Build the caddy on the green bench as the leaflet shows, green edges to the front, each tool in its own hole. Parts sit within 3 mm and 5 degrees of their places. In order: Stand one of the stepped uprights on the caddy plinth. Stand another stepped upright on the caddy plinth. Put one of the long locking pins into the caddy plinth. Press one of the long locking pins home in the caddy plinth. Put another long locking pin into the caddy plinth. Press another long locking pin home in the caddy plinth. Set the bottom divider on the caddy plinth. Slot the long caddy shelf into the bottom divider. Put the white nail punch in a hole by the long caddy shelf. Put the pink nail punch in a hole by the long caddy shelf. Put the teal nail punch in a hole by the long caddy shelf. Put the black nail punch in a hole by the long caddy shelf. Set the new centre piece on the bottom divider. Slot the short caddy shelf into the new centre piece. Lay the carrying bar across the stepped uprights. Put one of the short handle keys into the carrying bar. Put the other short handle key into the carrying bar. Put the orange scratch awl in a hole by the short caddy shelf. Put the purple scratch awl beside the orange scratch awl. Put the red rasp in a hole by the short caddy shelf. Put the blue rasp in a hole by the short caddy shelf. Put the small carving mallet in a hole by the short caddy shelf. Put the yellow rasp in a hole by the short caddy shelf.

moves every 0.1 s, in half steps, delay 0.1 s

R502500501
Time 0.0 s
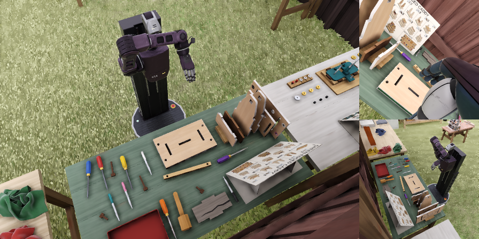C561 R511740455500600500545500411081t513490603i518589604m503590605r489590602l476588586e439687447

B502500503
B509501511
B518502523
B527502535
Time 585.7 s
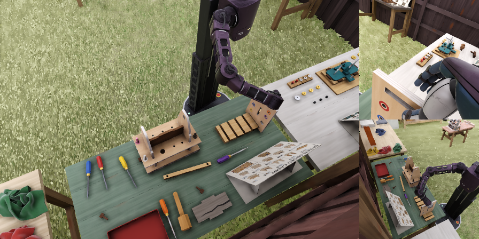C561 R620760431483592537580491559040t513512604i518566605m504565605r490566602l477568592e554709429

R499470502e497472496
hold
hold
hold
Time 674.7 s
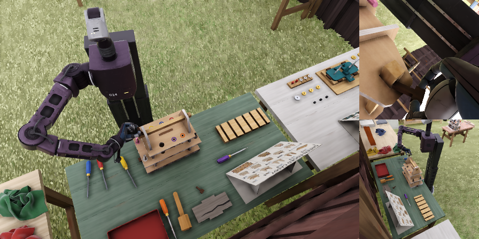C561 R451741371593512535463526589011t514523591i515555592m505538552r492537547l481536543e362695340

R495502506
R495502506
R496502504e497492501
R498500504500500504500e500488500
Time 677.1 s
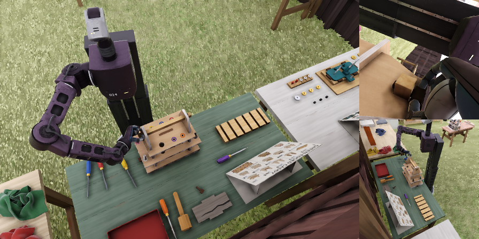C561 R454749370582542539458498591011t515522591i515554591m505538552r492537547l481536543e377689337

hold
Rt501510495i502489495m500500501
R504502502t501512494i502487493
Rt502514493i503485492
R501500503t502515492i503484491
hold
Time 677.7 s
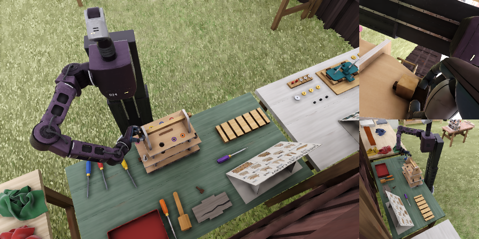C561 R454749370582542539458498591011t515523591i517554592m505538553r492537547l481536543e377689337

R502502501t502515493
hold
Rt503514494i496484490
Rt501507497i496490495
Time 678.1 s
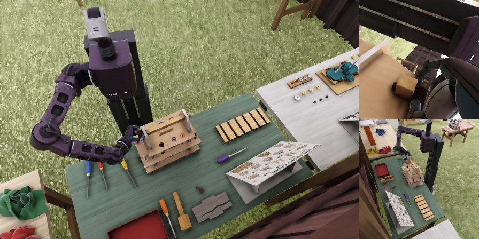C561 R454749370582542539458498591010t514523590i522554592m505538553r492537547l481536543e377689337

Rt501500500i501500500
Rt500497499i505501500
Rt499495501i503504500
Rt499490500i500510500m500499503r500499502l500499502
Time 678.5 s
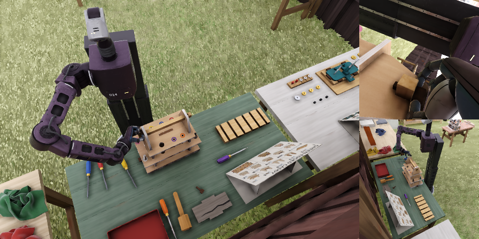C561 R454749370582542539458498591013t514521590i522556592m505538553r492537547l481536543e377689337

Ri497510500m500499506r500499503
Rt500496499i494506499m500499506r500498505l501498504
Rm500500505r500500503l501499502
R496492500t500501500i496499500m500500504r500499505l501498503
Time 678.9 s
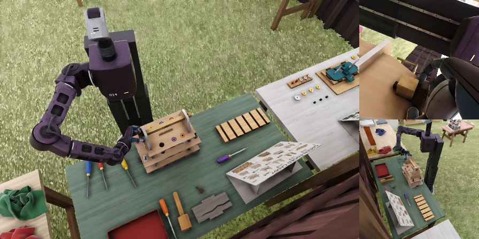C561 R454749370582542539458498591025t513513590i518566592m505536559r492535551l482534546e377689337

R485482495i497499500r500498503l501499503
R472470488r500499503
R463462484e448488510
R462462483l500500501
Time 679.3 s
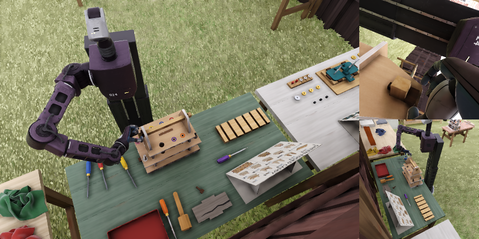C561 R450745368582542539458498591024t513514590i514565591m505536562r492534555l483533549e371686338

R468468484
R482478491
hold
hold
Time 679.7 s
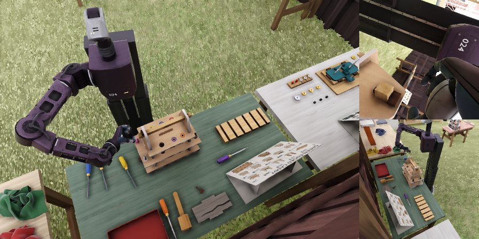C561 R444739365582542539458499591024t513514591i514565591m505536562r492534555l482533550e365684340

hold
R501500503
hold
hold
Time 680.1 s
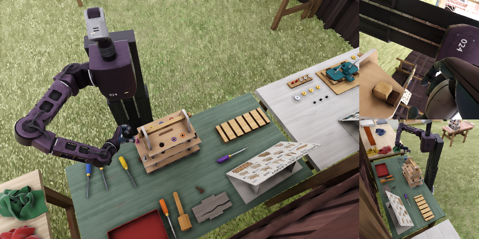C561 R444739365582542539458498591024t513514591i514565591m505536562r492534556l482533550e365684340

R501498503
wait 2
R499502502499502502500
R488508496497508505500e479502505
R474514489493516510500e458504513
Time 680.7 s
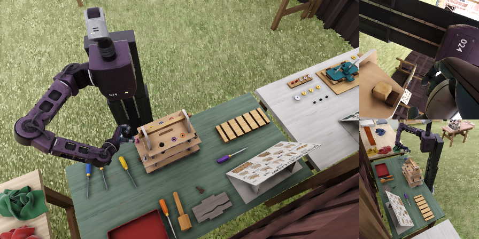C561 R444740365582543538459498591024t513514591i514565591m505536562r492534556l482533550e364684340

R462518481490524515500e441502520
R455522478488530519500e431504526
R452526476488532519500e429508530
R452526476490532520500e430512532
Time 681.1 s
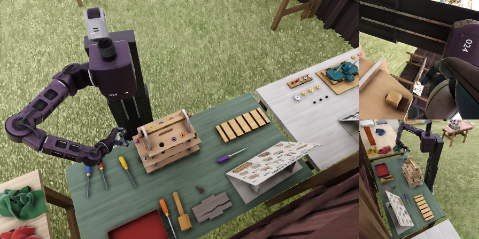C561 R436744360582554520475501597024t513514591i514565591m505536562r492534556l482533550e351686345

R450526475491532522500e433512536
R450526475493532523500e440516535
R450526475494532521500e444518537
R450526475496532522500e448518537
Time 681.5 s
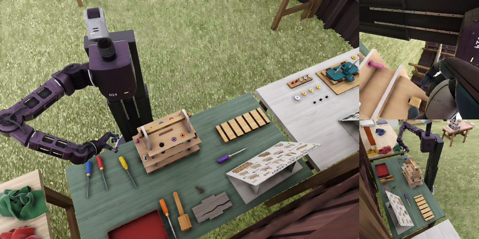C561 R425750354575566499497505600024t513514591i514565591m505536562r492534556l482533550e338689352

R447526476497532523500e458516535
R448524474499532524500e461512534
R448524474502532523500e463512533
R448526474504532524500e463514533
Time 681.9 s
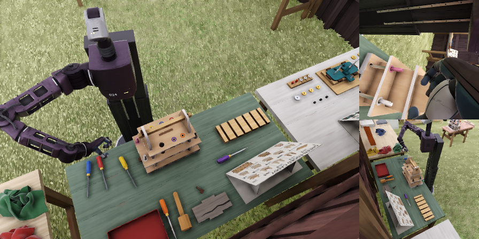C561 R414755348562576483519507598024t513514591i514565591m505536562r492534556l482533550e330692359

R446526473504532522500e469514531
R446528473504532522500e472514529
R446528473507534521500e479516525
R446526473507534521500i500499500
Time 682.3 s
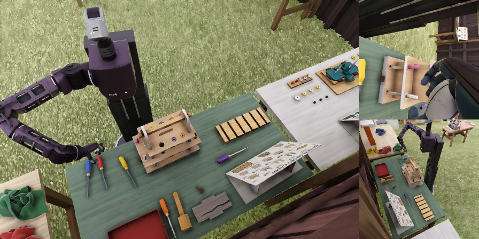C561 R400762342543586473542508591024t513514591i514565591m505536562r492534556l482533550e325695365

R445526472510532521500i499500500
R445524472511532519500i500499500
R446526473513532518500t500501500i499500500
R445526475513534518500i500501500
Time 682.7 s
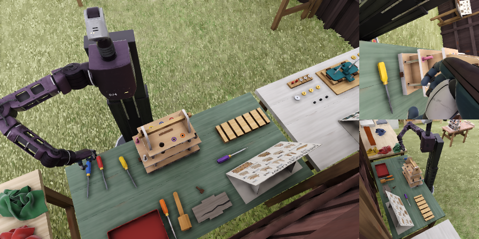C561 R388767336525593472560508580023t513514591i513564591m505536562r492534556l482533550e322696368

R445526472514534516500i500501500
R445526472515532514500
R445526475518532513500i500499500
R445524475518534513500
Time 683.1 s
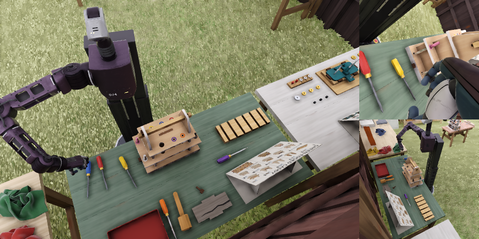C561 R378772331511597478574507567023t513515590i513565591m505536562r492534556l482533550e322697369

R445524472519534512500
R445526472519532512500
R445526472520532510500
R445524472519534507500e508522493
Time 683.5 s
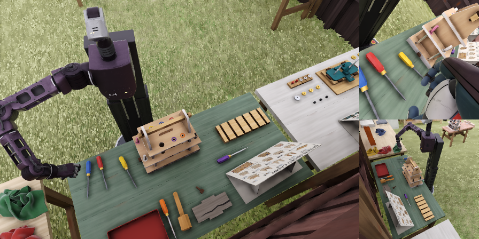C561 R366778326500600490587505549023t513515590i513564591m505536562r492534556l482533550e323699367

R445524472520534505500
R444526474520532505500
R444526474519532503500
R446524473520532501500
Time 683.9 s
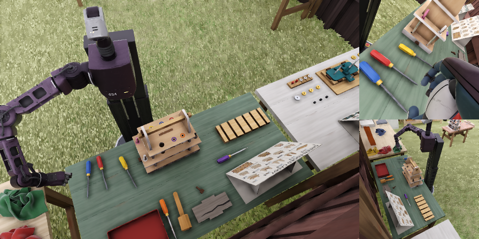C561 R354783321496600505596502528023t513515590i513564591m505536562r492534556l482533550e326704363

R453520477517528502500
R466514483513522502500
R481508493506512501500
R494502499
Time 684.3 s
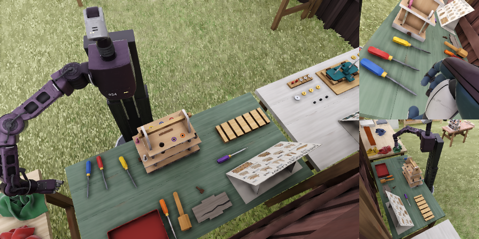C561 R345787317498599517599500510023t513515590i513564591m505536562r492534556l482533550e331709359

hold
hold
R502498501
hold
B501501503
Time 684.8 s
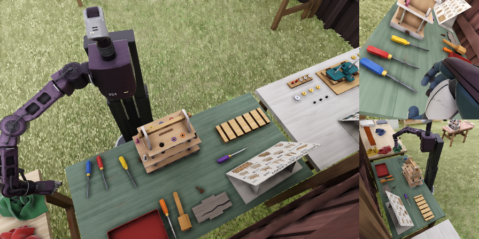C561 R344787317498599517600500510023t513515590i513564591m505536562r492534556l482533550e331709359

B503506510
B506512521
B509519532
B512525543
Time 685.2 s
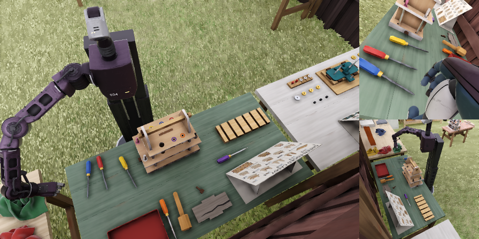C561 R356787311497599517599500516023t513515590i513564591m505536562r492534556l482533550e341709353

B515531552
B517536560
B518540568
B519543573
